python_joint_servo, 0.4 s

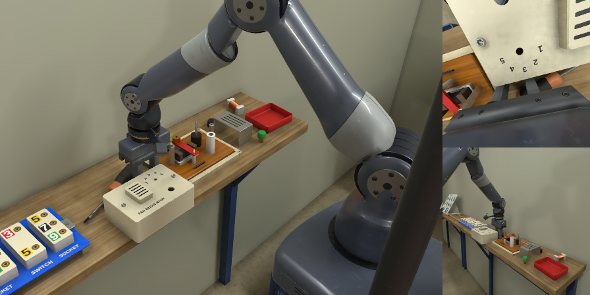R joints -25 52 79 0 49 18, 518 217 15, 1 1 -100, -13 99 0, 33. Torso joints 525. Base. Camera -242 671 720, 61 -55 -57, -64 -76 4
arm.servo_j([-0.441, 0.902, 1.371, 0.004, 0.860, 0.309])
arm.gripper.move(0.033)
torso.move(0.525)
base.move(0.000, 0.000, 0.000)

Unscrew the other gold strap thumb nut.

arm.servo_j([-0.441, 0.886, 1.369, 0.004, 0.878, 0.309])
arm.gripper.move(0.034)
